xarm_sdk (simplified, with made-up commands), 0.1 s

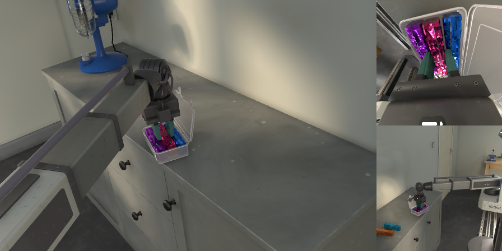R 628 396 53, 0 0 -100, 96 -28 0, 27. Base. Camera 170 -412 644, 47 70 -53, 79 -61 -10
arm.set_servo_cartesian([628.3, 396.1, 53.5, -179.9, 0.1, 73.7])
arm.set_gripper_position(242)
base.move(0.0, 0.0, 0.0)

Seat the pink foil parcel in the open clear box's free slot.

arm.set_servo_cartesian([628.3, 396.1, 53.4, -179.9, 0.1, 73.8])
arm.set_gripper_position(305)
base.move(0.0, -0.2, 0.0)
